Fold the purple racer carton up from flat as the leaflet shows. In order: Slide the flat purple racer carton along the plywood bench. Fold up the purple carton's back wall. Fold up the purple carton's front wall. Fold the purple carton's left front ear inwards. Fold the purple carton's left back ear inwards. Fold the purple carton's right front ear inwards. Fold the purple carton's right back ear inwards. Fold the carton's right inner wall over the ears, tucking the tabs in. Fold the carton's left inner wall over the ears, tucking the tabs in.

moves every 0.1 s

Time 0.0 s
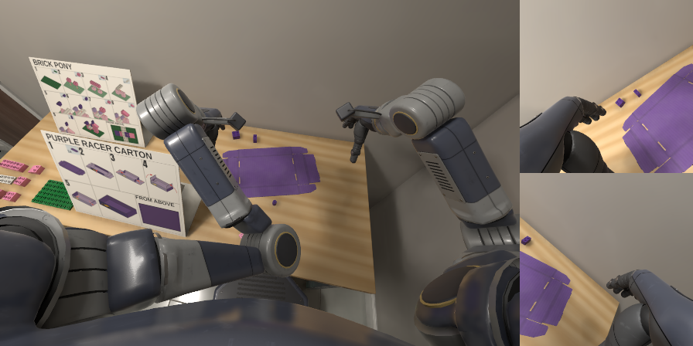C559 R559604340500600500509500600096t515488623i521606624m504606625r487607622l472604602e608594271 L469607341500600500491500400096t515512623i521394624m504394625r487393622l472396602e503602270

R499499499 L499500499
Lm500502500
Li498500500m500519499r500511501l500502501
Li496500500m500544485r500542494l502524507
Li495500500m501555462r502563467l506554496
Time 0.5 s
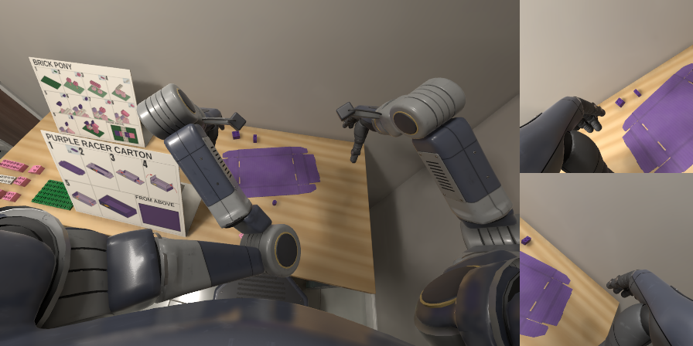C559 R560604340500600500509500600096t515488623i521606624m504606625r487607622l472604602e608594271 L469607341500600500491500400085t515512623i518395624m504429617r487424620l473412608e503602270

Lm502540457r503550448l507561468
Li498500500m502517470l505538455
Lm501504488l501511465
Lm500501494l500500486
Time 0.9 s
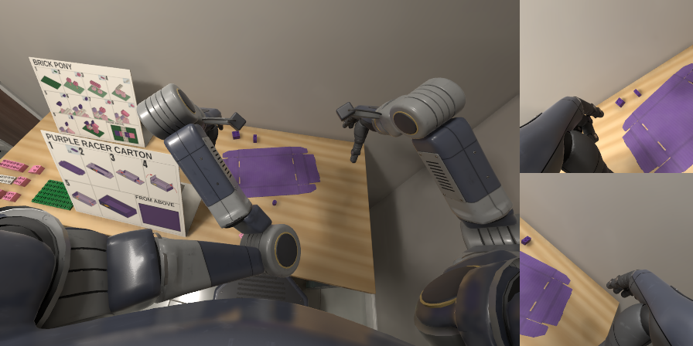C559 R560604340500600500509500600096t515488623i521606624m504606625r487607622l472604602e608594271 L469607341500600500491500400071t515512623i516395624m506456579r490460571l479463566e503602270

Lm500500495r500499495l501500495
Rm500498500 Ll501499497
Ri498500500m500481499r500489501l500498501 Lr500500498l501499499
Ri496500500m500456485r500458494l502476507 Lr500500499l500499499
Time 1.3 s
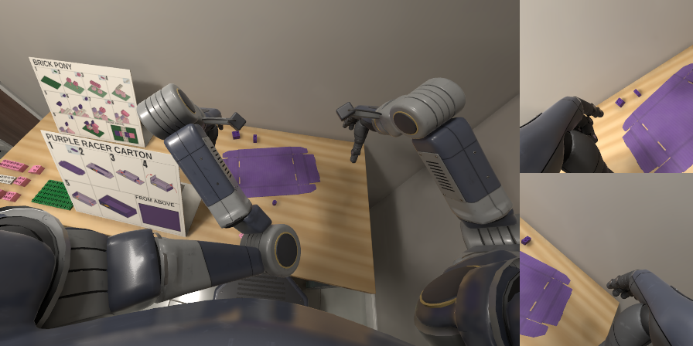C559 R560604340500600500509500600096t515488623i520606624m504593625r487599622l472602603e608594271 L469607341500600500491500400072t515512623i515394624m506456574r490460567l479462561e503602270

Ri495500500m502445462r502437467l506446496
Rm502460457r503450448l507439468
Ri498500500m502483470r502478457l505462455
Rm501496487l501489465
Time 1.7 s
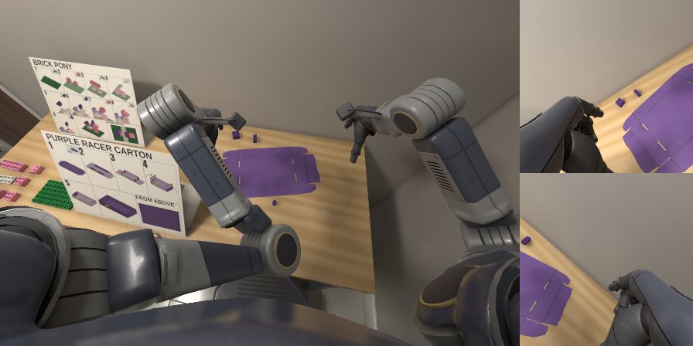C559 R560604340500600500509500600071t515488623i516605624m506544580r490540572l479537570e608594271 L469607341500600500491500400072t515512623i515394624m506456574r490460566l479461560e503602270

Rm500499494l500501487
Rm500500495r500500498l501500496
Rr500500498l501500498 B504500505
Rr500500498 B515502516
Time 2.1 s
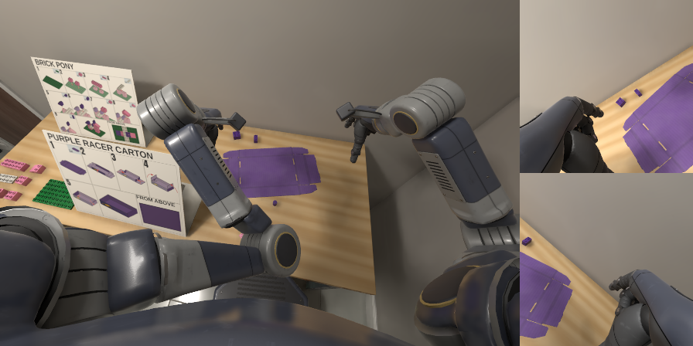C559 R559603340500600500509500600072t515488623i515605624m506544574r490539569l479538562e609594271 L469607342500600500491500400072t515512623i515394624m506456574r490460566l479461560e503602270

Rr500500498 B529504530
Rl500501499 B538505539
B539505540
Rr500501499l500501499 B533504533
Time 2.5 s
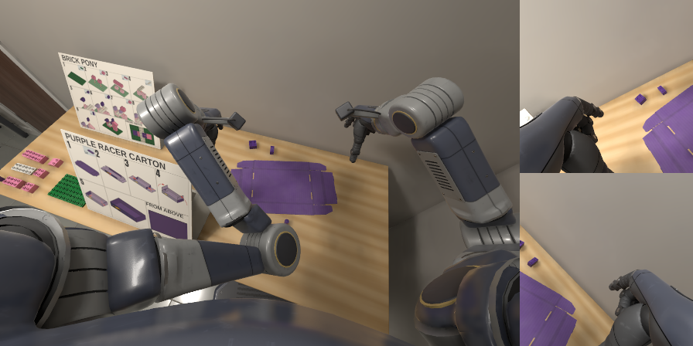C559 R559604340500600499509501600072t515488623i515606624m506544574r490540567l479539561e609594266 L469607341500600499491499400072t515512623i515394624m506456574r490460566l479461560e503602266

B520502521
hold
hold
hold
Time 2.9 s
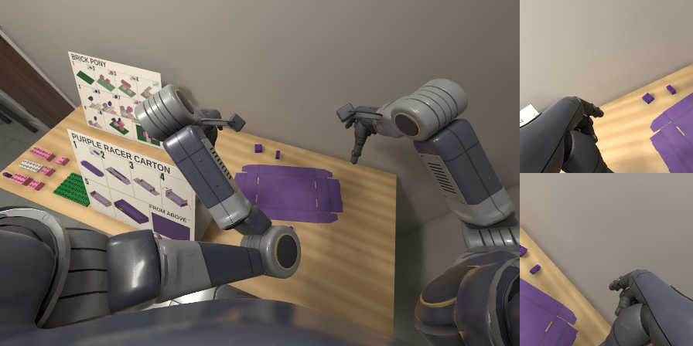C559 R559603338500600500509500600071t515488623i515606624m506544574r490540566l479539560e609594270 L469607340500600500491500400072t515512623i515394624m506456574r490460566l479461560e503602269

hold
hold
hold
hold
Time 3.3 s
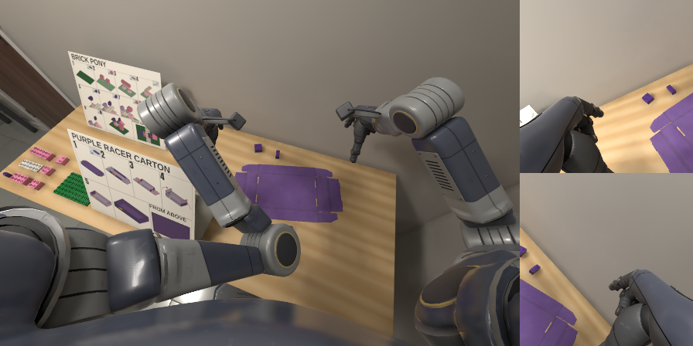C559 R559604340500600499509501600071t515488623i515606624m506544574r490540566l479539560e608594271 L469607341500600500491500400072t515512623i515394624m506456574r490460566l479461560e503602269

hold
hold
hold
R490501498500492500500t500502501i500498501 L510500504500506501500t500494502i500506502
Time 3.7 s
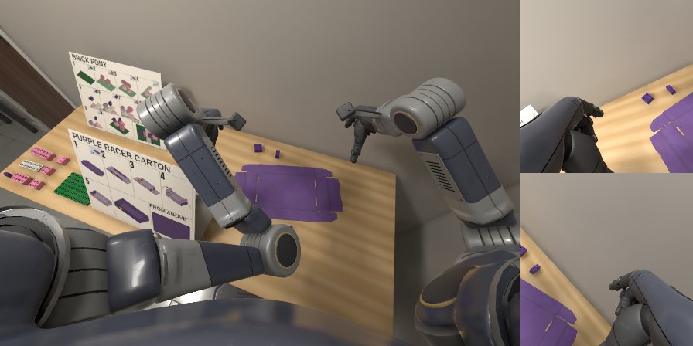C559 R560604340500600500509500600071t515488623i515606624m506544574r490540566l479539560e608594272 L469607341500600500491500400072t515512623i515394624m506456574r490460566l479461560e503602270

R480504496500484500500t500509503i500491503m500500499r500500498l500500498 L522501508499511501500t500488502i500511502
R476508494500481500500t500504501i500496501m501500500r500500499l500500499 L531503509499513501500t500489501i500512501
R475513493500481500500t500499500i500502500m500500501 L536504509500514501500t500490499i500511497
R476518493500481500500m500500501r500500501 L538506509500514502500t500492495i500510491e503498494
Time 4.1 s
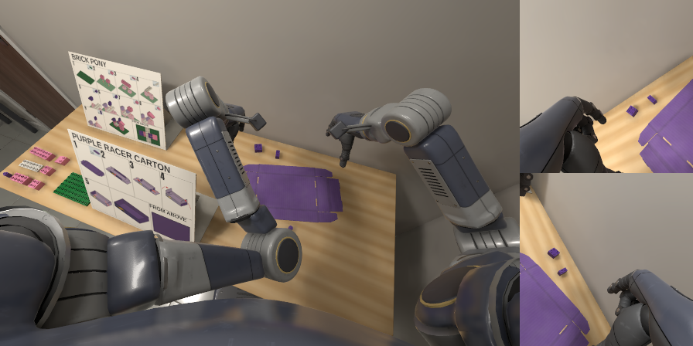C559 R549609337500600500479500598066t515491624i515601625m506544574r490540565l478539559e607597270 L484608346497600499469498405049t515498624i515411624m506456574r490460566l479461560e504602268

R479522495500482500500 L537509510499513502500t500490489i500512483e503497496
R483525496500482500500 L537512511499513501500t500489484i499504492e501499498
R485526496501481501500 L535515511500514501500t500494490i500503493e500501499
R487527496501481501500 L533519510500514501500t500497495i500501498
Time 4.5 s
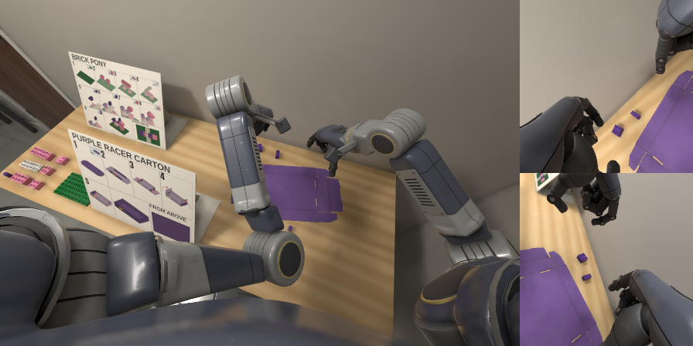C559 R542620336500600500452500588068t515490624i516603624m506544575r490540566l478539559e605602265 L501614351494600499450496413033t516486610i515420611m506456574r490460566l479461560e504601267

R489528497500482500500e499506490 L532522509500513501500t500498502i501505497m500500499r500500499l500500499
R491528497500482500500 L529525509500513501500t500499498i500501498m500500499r499500500
R492529497500481500500 L527528509500513501500t499498500i500502500r500500499
R493530498500481500500 L523532508500513501500t500494498i501505499m500500497r500500497l500500498
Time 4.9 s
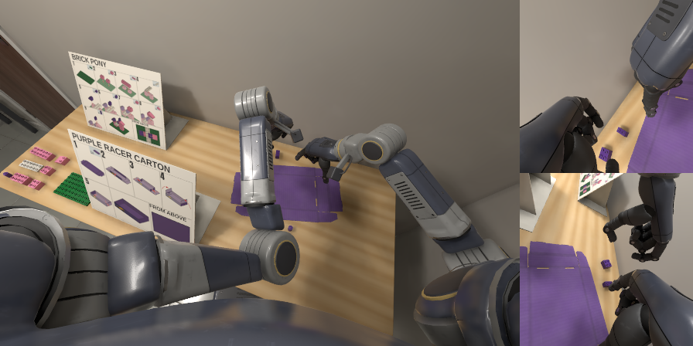C559 R539631335500600500432500573068t515490624i516603624m506544575r490540566l478539559e604605261 L513625355492600499436494423030t516485609i516422609m506456574r490460566l479461559e503603268

R494529498500481500500 L520535507499514501500t500501500i500500499m500500501r501500500l500500501
R495529498501481500500 L516537507499514501500t501502498i500497499r500500501l500500501e494504507
R496530499501481500500 L513538506500513501500e494504506
R497530499500482500500 L508540504500513501500t500501499e491507507
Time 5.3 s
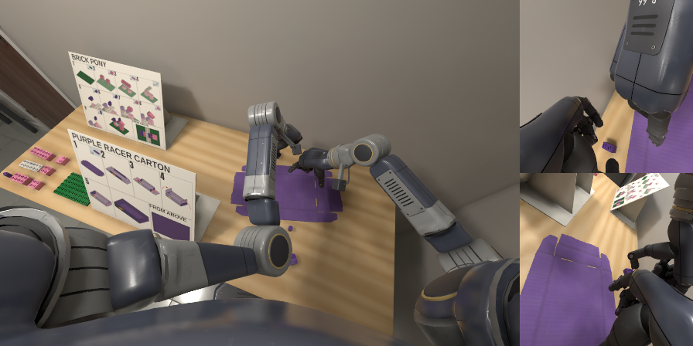C559 R537647335500600500412500548068t515490624i516603624m506544575r490540566l478539559e603607261 L521643358489599500420491441031t516485608i516421608m506456574r490460566l478461560e500605270

R498529498500482500500 L505540503500513501500e490507509
R498524499501481500500 L502534503500513501500
R499518499501482500500 L500526502500512501500
R499509499500489500500 L499513501500508500500
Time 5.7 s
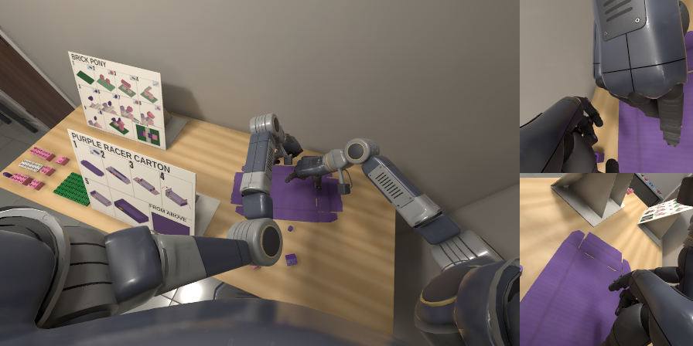C559 R536656334500600500403500525068t515490624i516603624m506544575r490540566l478539559e601607265 L522657359487599501411489455031t516485608i516421608m506456574r490460566l478461560e496608274

L499503500
hold
hold
hold
hold
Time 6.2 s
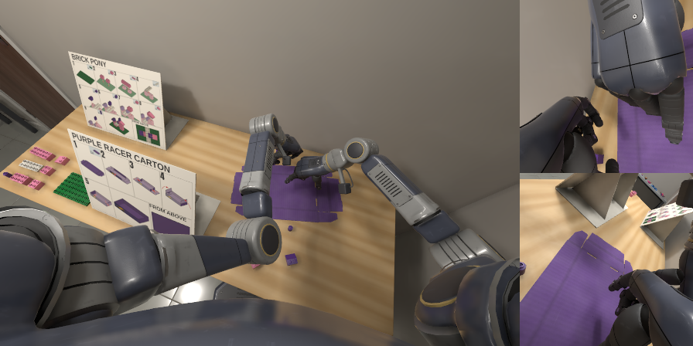C559 R536657335500600500402500522068t515490624i516603624m506544575r490540566l478539559e601607266 L522657360487599501410489458031t516485608i516421608m506456574r490460566l478461560e495608275

L498499499
R498500499
L498499499
hold
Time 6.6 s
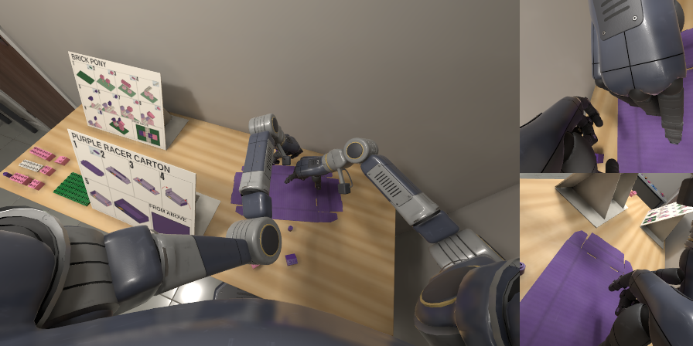C559 R536657334500600500402500522068t515490624i516603624m506544575r490540566l478539559e601607266 L522657360487599501410489458031t516485608i516421608m506456574r490460566l478461560e495608275

R499499499
hold
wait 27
R500520500
R500538501e491509499
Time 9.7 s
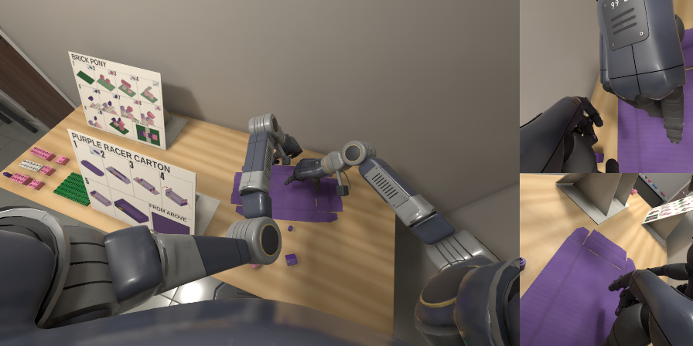C559 R536663335500600500402500522069t515490624i516603624m506544575r490540566l478539559e600608265 L522657360487599501410489458031t516485608i516421608m506456574r490460566l478461560e495608275

R499534500
R499520499
R499512499
R499510498
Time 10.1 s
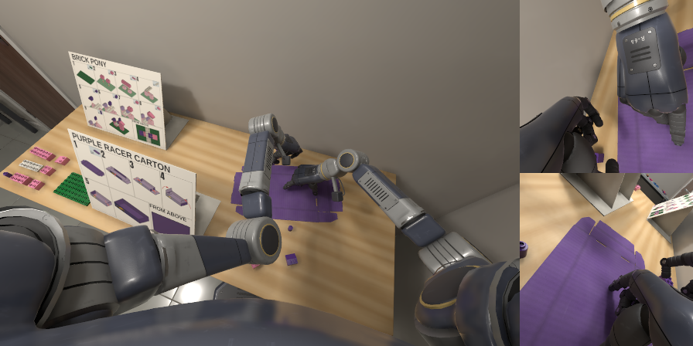C559 R536670335499600500402499522070t515488623i515603624m506544575r490540566l478539559e597610265 L522657360487599502410489458031t516485608i516421608m506456574r490460566l478461560e495608275

R500510498500500499500t500502501
Ri500501500
Rt501503501
R500510499
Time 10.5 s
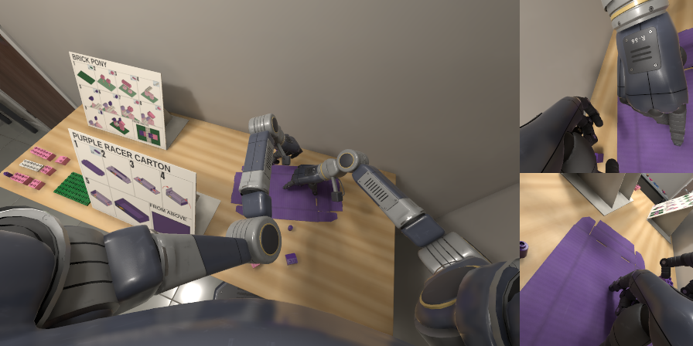C559 R536670336500600501403500522070t515488623i515603624m506544575r490540566l478539559e597610265 L522657360487599502410489458031t516485608i516421608m506456574r490460566l478461560e495608276

hold
R500506499499500497500t501502501i500499501 L500499500
R501503499498500494500t500506502i500494502m500500499r500500499 L503500500
R507502498t500511503i500489503m500500497r500500497l501500497 L510503500
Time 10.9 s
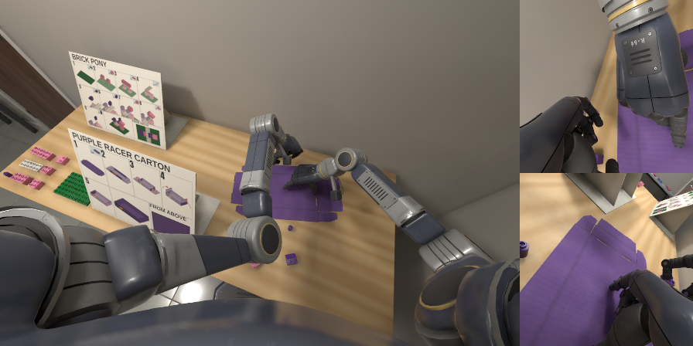C559 R537669335503600499402503522067t515492624i515605624m506544574r490540566l478539559e597609266 L523658360487599501410489457031t516485608i516421608m506456574r490460566l478461560e495608276

R517503497t500508502i500491503 L516506500
R530503495t500503501i500492503m500500497r500500497 L520507500
R539503494t500498500i500495502m500500497r500500497l500500498e511494487 L521507500
R543503493t500497499i500496501m500500497r500501498l500501498e512492488 L521507499
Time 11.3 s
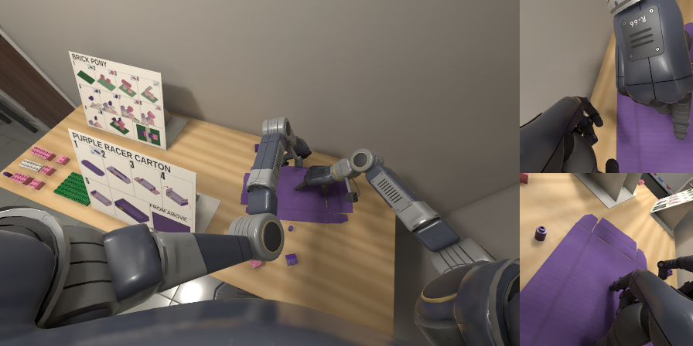C559 R549670334503600499403503522062t515496625i514604624m506544570r490540562l479539555e601609261 L532661360487599501410489458031t516485608i516421608m506456574r490460566l478461560e497606277

R543504493t500496499i501496501l500501500 L520507500
R542504494i501498501m500500501r500501501l500500501 L520507500
R542503494t500497499l500500502 L519507500
R543503494m500500502r500500502 L520507500
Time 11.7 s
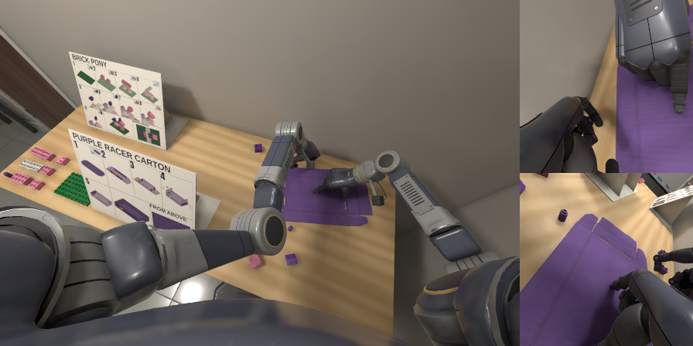C559 R567670331503600500403503522067t515493624i515607623m506544570r490541562l478540556e604607256 L541665361487599501410489458031t516485608i516421608m506456574r490460566l478461560e498604279

R542503494m500500502l501499502e510492494 L520507500
R534503494i500496502r500500502 L515506500
R525503495t500498500 L510503500
R514505497500500500500m500500501r500500501 L505501499
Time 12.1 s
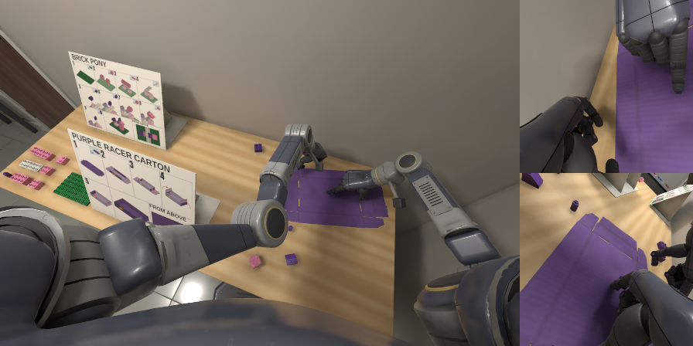C559 R579670330503600500402503522068t515492624i515608623m506544572r490541564l479539558e607604253 L548667361487599501410489458031t516485608i516421608m506456574r490460566l478461560e498601282

R507507498501500502500
R504508498500500501500m500500501l500500501
hold
hold
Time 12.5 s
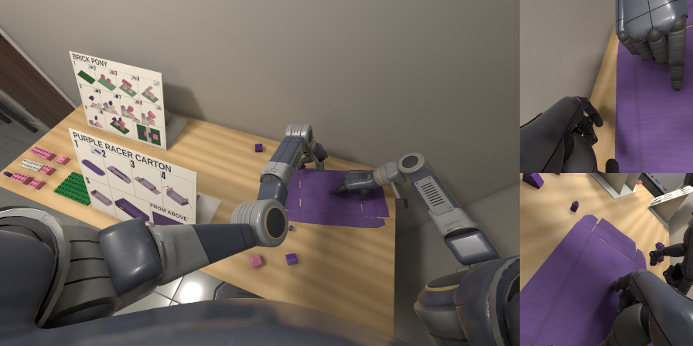C559 R580670330501600500402501522068t515491624i515605624m506544573r490541565l479539559e608605253 L548667361487599502410489458031t516485608i516421608m506456574r490460566l478461560e499601283

R504508498500500501500
hold
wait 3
L501500500
L502501500
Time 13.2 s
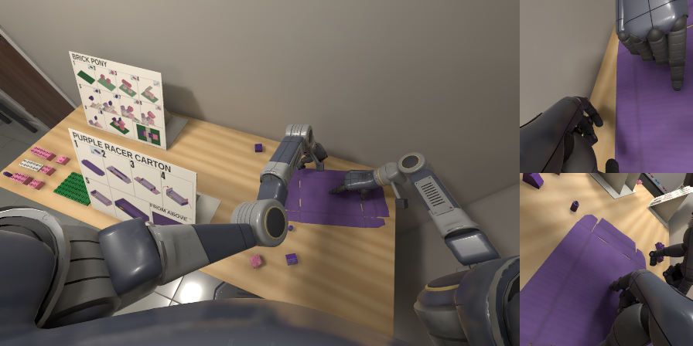C559 R580670330501600500402501522068t515491624i515605624m506544573r490541565l479539559e608605253 L548667361487599501410489458031t516485608i516421608m506456574r490460566l478461560e499601283

hold
hold
hold
R504510498 L497507500
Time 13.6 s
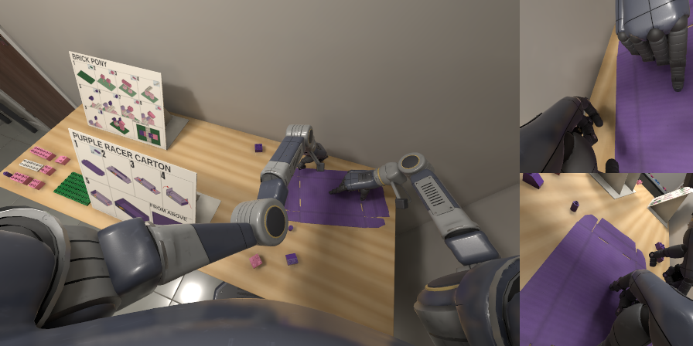C559 R580670330501600500402501522068t515491624i515605624m506544573r490541565l479539559e608605253 L549667361487599502410489458031t516485608i516421608m506456574r490460566l478461560e499601283

R504511498 L494515500500501501500
L495516499
L498512497e500500499
L499506494e502502493
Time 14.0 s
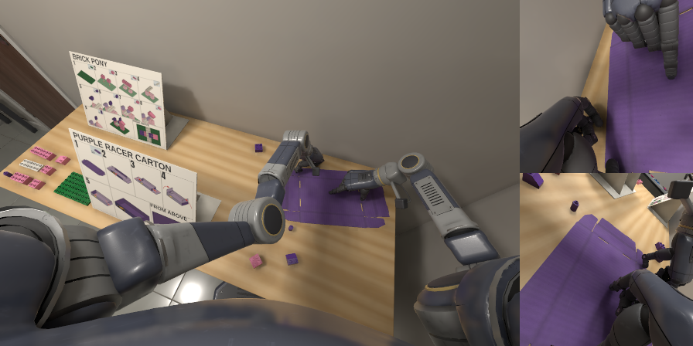C559 R580670330501600500402501522068t515491624i515605624m506544573r490541565l479539559e608605253 L547673361487599502410489458031t516485608i516421608m506456574r490460566l478461560e498601284

L500501491
L500498493
L501496499i500500501
L502497503
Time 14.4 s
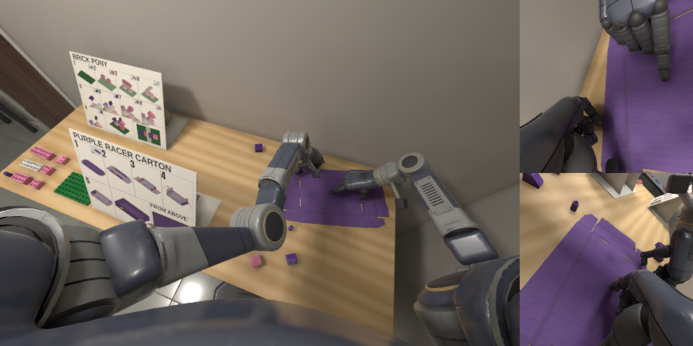C559 R580670330501600500402501522068t515491624i515605624m506544573r490541565l479539559e608605254 L546672359487599502410488458031t516485608i516421608m506456574r490460566l478461560e498603281

L502500507500500500500
L501503505
L500505500
L500504495
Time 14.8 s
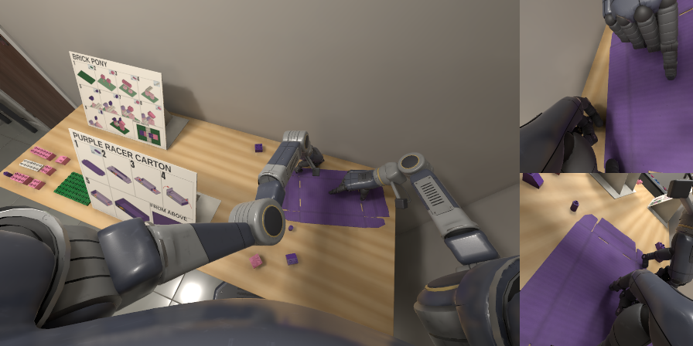C559 R580670330501600500402501522068t515491624i515605624m506544573r490541565l479539559e608605254 L547673360487599502410489458031t516485608i516421608m506456574r490460566l478461560e498602284

L500502492
L500498493
L500494496
L501491497
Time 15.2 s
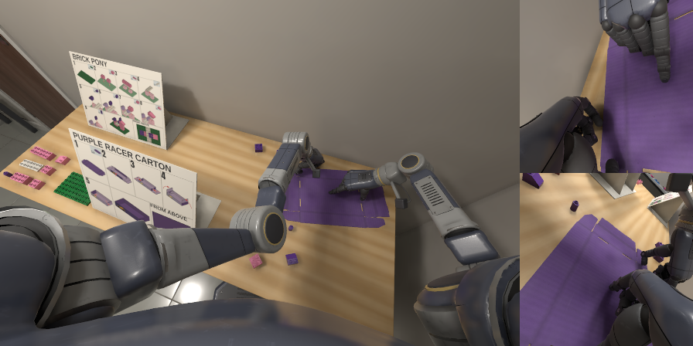C559 R580670330501600500402501522068t515491624i515605624m506544573r490541565l479539559e608605253 L546671358487599502410489458031t516485608i515420609m506456574r490460566l478461560e498603280

L501488496
L501486493i500502499
L501485490i501503498
L501486486
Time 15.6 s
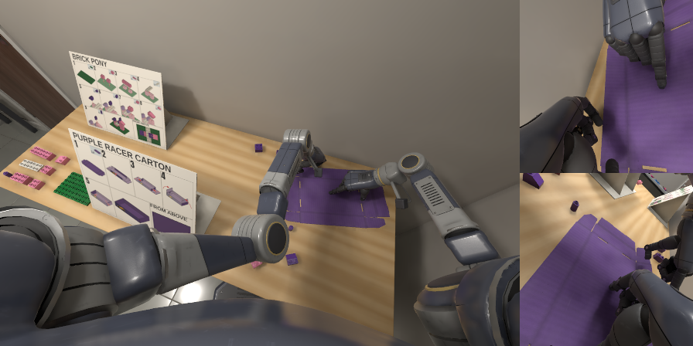C559 R580670330501600500402501522068t515491624i515605624m506544573r490541565l479539559e608605253 L546666355486599502410489458032t516485608i515419609m506456574r490460566l478461560e499604276

L501489483
L500494481i501504498
L500499481
L499504481e499506483
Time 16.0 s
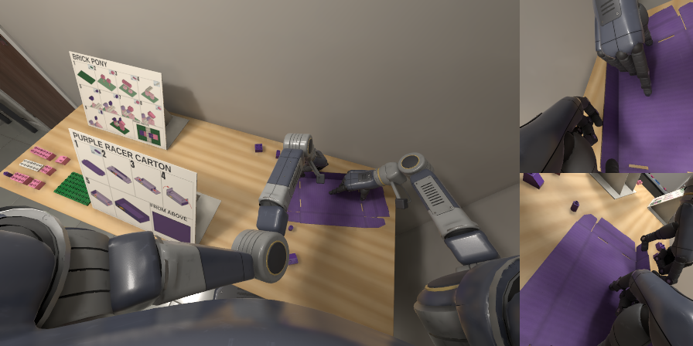C559 R580670330501600500402501522068t515491624i515605624m506544573r490541565l479539559e608605253 L546663349487599502410489458031t516485608i516421607m506456574r490460566l478461560e499607269

L499508482
L499511484
L499513486i500502501
L499514489
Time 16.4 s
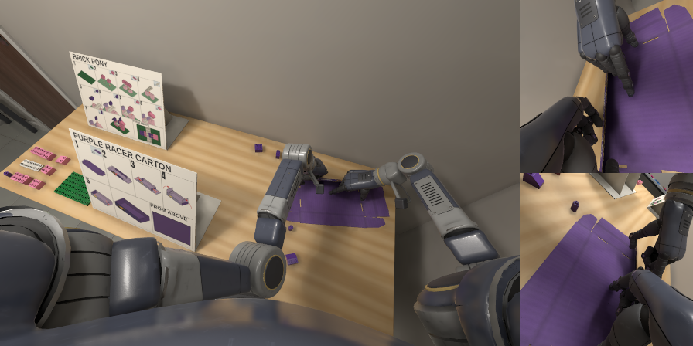C559 R580670330501600501402501522068t515491624i515605624m506544573r490541565l479539559e608605254 L545667343487599502410489458030t516485608i516423607m506456574r490460566l478461560e498610264

L499516491i500501502
L499515494i500500502
L498515494i500499503
L498515494i499498504
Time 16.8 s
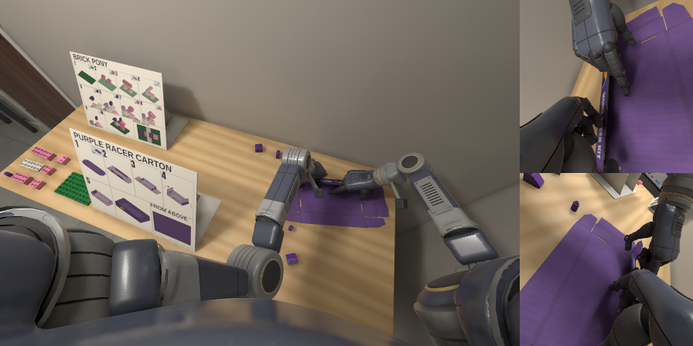C559 R580670331501600501402501522068t515491624i515605624m506544573r490541565l479539559e608605254 L546669342489599503410491457029t516485608i516424605m506456574r490460566l478461560e496612262

Li499497505
Li499496506
L498511495i499495506
L497502494i498494506
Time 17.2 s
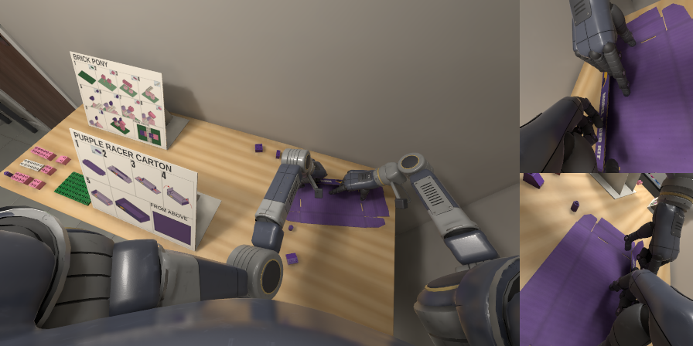C559 R580670331501600501402501522068t515491624i515605624m506544573r490541565l479539559e608605254 L546669342489599503410492457030t516485608i516424607m506456574r490460566l478461560e496612262

L497491494i498493506
L498482495i499495504
L499477495499502502500e506495496
L496480488498508501500i500501500e504497495
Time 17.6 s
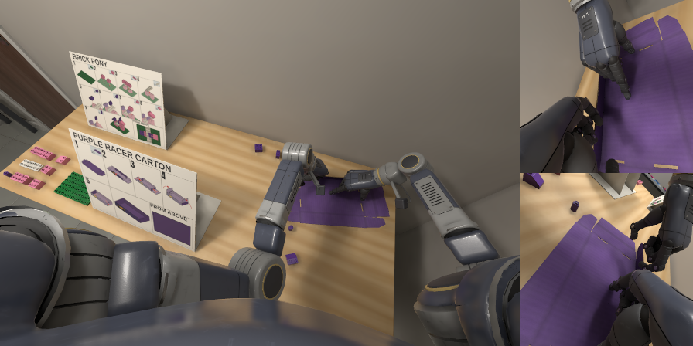C559 R580670330501600500402501522068t515491624i515605624m506544573r490541565l479539559e608605254 L544661339487599502409489460033t516485608i515417612m506456574r490460566l478461560e497611260

L493487480496515501500i501503498
L492494476495518501500i501504497
L494497475495518501500i501503497
L496499474496518500500
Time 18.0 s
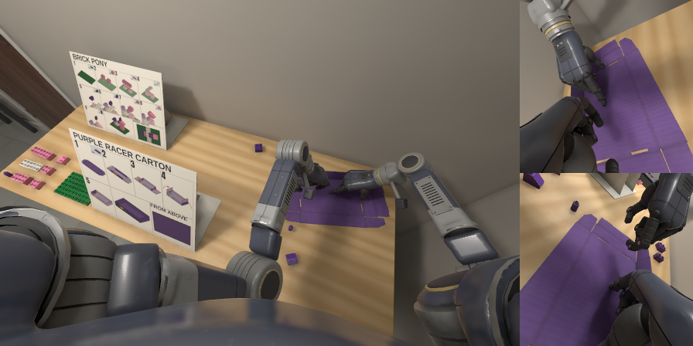C559 R580670330501600501402501522068t515491624i515605624m506544573r490541565l479539559e608605254 L541658328486599499402486486031t516485608i516421609m506456574r490460566l478461560e496613258

L497501474495519500500
L497503475495518501500
L498504475495518501500e499501497
L499506475495518500500
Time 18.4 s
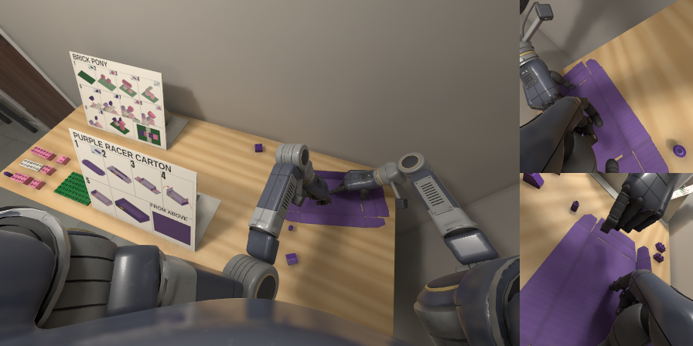C559 R580670330501600501402501522068t515491624i515605624m506544573r490541565l479539559e608605254 L540659317485599497402486515031t516485608i516421608m506456574r490460566l478461560e494614257

L500508475495518500500
L501511476495518501500
L503513478495518501500
L504514486496518500500
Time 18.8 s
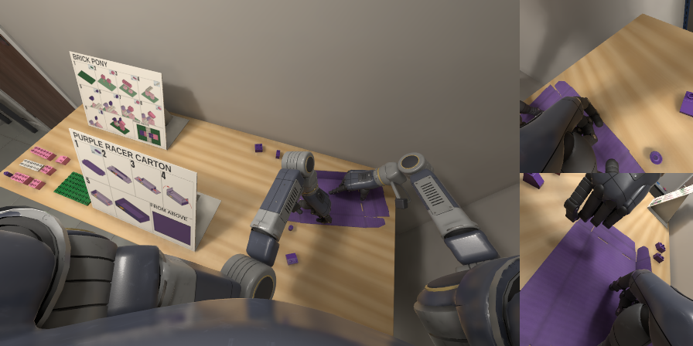C559 R580670331501600501402501522068t515491624i515605624m506544573r490541565l479539559e608605254 L540664306483598494411487543031t516485608i516421608m506456574r490460566l478461560e493615257

L504514493496517500500
L503509498497510500500
hold
hold
hold
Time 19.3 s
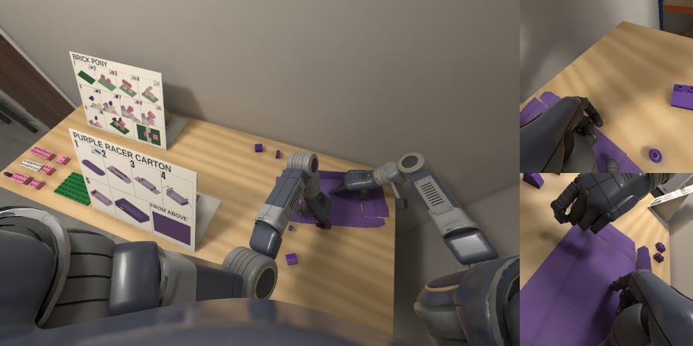C559 R580670330501600501402501522068t515491624i515605624m506544573r490541565l479539559e608605254 L541667305482598493417489554031t516485608i516421608m506456574r490460566l478461560e493614261

L502509500
L503517499500499500500
L503516501
L502512503
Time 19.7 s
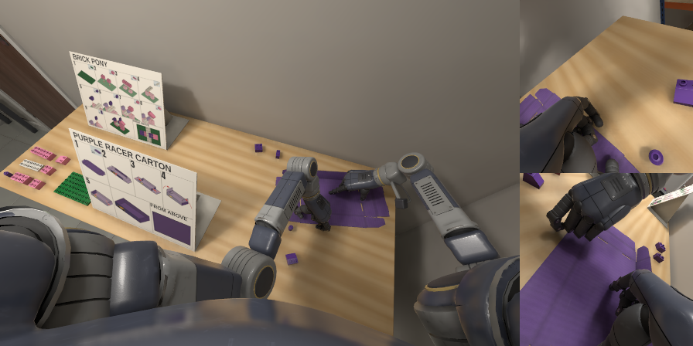C559 R580670330501600501402501522068t515491624i515605624m506544573r490541565l479539559e608605254 L541672305482598493416489553031t516485608i516421608m506456574r490460566l478461560e493615261

L501506506
L501501508
L500498507
L501496502e504497499
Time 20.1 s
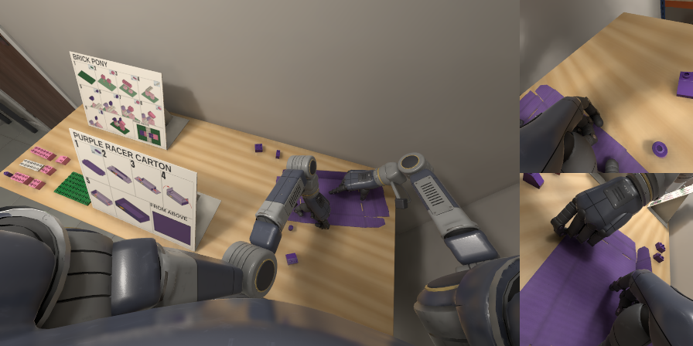C559 R580670331501600501402501522068t515491624i515605624m506544573r490541565l479539559e608605254 L541673308482598493416489554031t516485608i517421608m506456574r490460566l478461560e493614264

L501497497i499500500
L500499494
L499504495
L501505500
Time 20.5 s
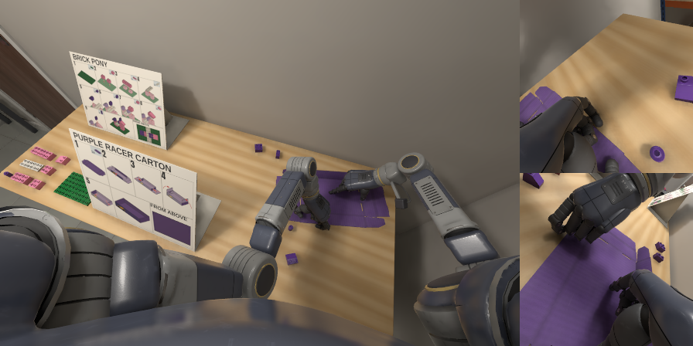C559 R580670331501600501402501522068t515491624i515605624m506544573r490541565l479539559e608605254 L541673306483598493416489553031t516485608i516421608m506456574r490460566l478461560e493614262

L501503505
L501501508
L501498506
L501494503
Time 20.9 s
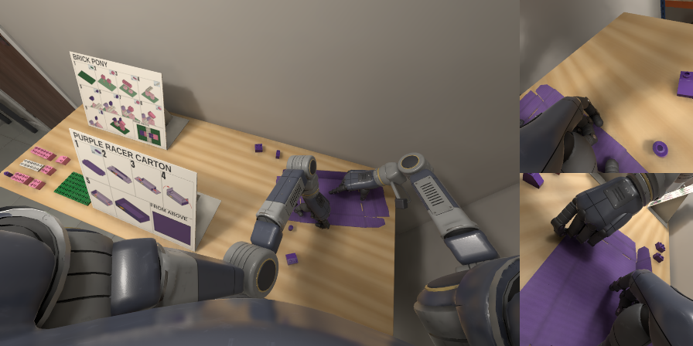C559 R580670331501600501402501522068t515491624i515605624m506544573r490541565l479539559e608605254 L542673308482598493416489554031t516485608i516421608m506456574r490460566l478461560e494613264

L501490503
L501487505
L502485507
L503485510i499502499
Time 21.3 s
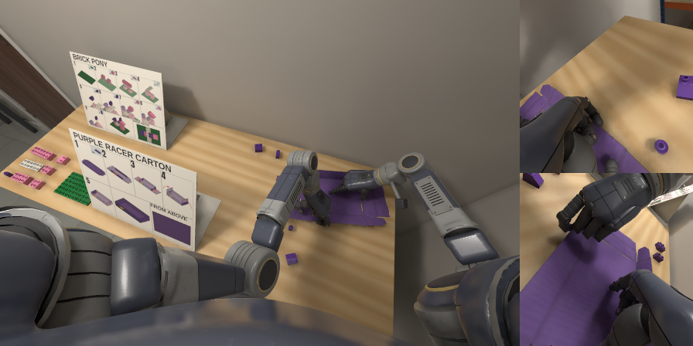C559 R580670331501600501402501522068t515490624i514605624m506544573r490541565l479539559e608605254 L541669309482598493416488554031t516485608i516420609m506456574r490460566l478461560e495613264

L503486514
L502488517
L502492518
L501497519i500503498
